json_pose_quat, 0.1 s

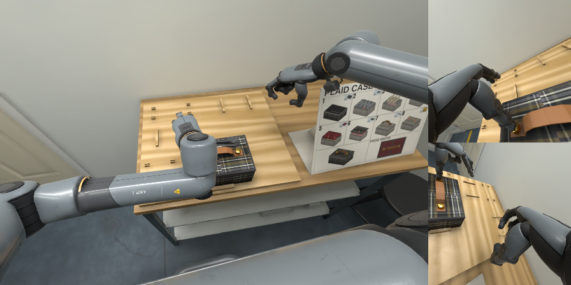R 527 -328 212, 0 0 -100, 76 65 0, 21, tips 17 20 108, 26 72 109, 6 44 74, -13 40 66. L 499 -29 149, 30 1 -95, -93 -19 -30, 96, tips 17 13 122, 29 -106 123, 6 -107 125, -13 -40 66. Base. Head -13 55. Camera 119 -16 651, 56 -13 -82, -22 -98 0
{"right": {"position": [0.527, -0.328, 0.212], "rotation": [0.001, 0.420, 0.908, 0.002], "gripper": 0.021, "thumb": [0.017, 0.020, 0.108], "index": [0.026, 0.072, 0.109], "middle": [0.006, 0.044, 0.074], "ring": [-0.013, 0.040, 0.066]}, "left": {"position": [0.499, -0.029, 0.149], "rotation": [0.100, -0.764, 0.627, -0.117], "gripper": 0.096, "thumb": [0.017, 0.013, 0.122], "index": [0.029, -0.106, 0.123], "middle": [0.006, -0.107, 0.125], "ring": [-0.013, -0.040, 0.066]}, "base": [0.000, 0.000, 0.000], "head": [-0.222, 0.960]}

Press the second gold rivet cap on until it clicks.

{"right": {"position": [0.528, -0.328, 0.212], "thumb": [0.018, 0.020, 0.108], "index": [0.026, 0.073, 0.109], "middle": [0.006, 0.044, 0.075]}, "left": {"position": [0.499, -0.028, 0.141], "rotation": [0.103, -0.763, 0.627, -0.117]}, "head": [-0.221, 0.960]}
